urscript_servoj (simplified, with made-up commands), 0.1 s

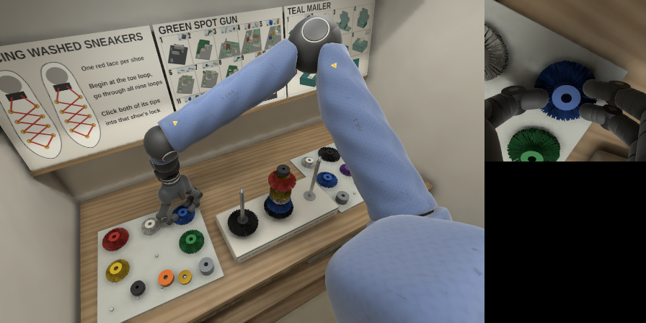R joints 126 13 -123 108 -58 27 -100, 695 32 823, -1 0 -100, 20 -98 0, 37, tips 0 -31 158, 15 29 160, -15 28 160. Torso joints 447. Base. Camera 152 131 1542, 61 -41 -68, -57 -82 -2
servoj([2.1941, 0.2297, -2.1404, 1.8785, -1.0072, 0.4648, -1.7376])
rq_move(193)
set_thumb([0.000, -0.031, 0.158])
set_index([0.015, 0.029, 0.160])
set_middle([-0.015, 0.028, 0.160])
set_torso([0.447])
set_base([0.000, 0.000, 0.0000])

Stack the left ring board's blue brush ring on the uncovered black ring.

rq_move(208)
set_thumb([0.000, -0.026, 0.158])
set_index([0.015, 0.024, 0.160])
set_middle([-0.015, 0.024, 0.160])
set_base([0.000, 0.000, 0.0002])
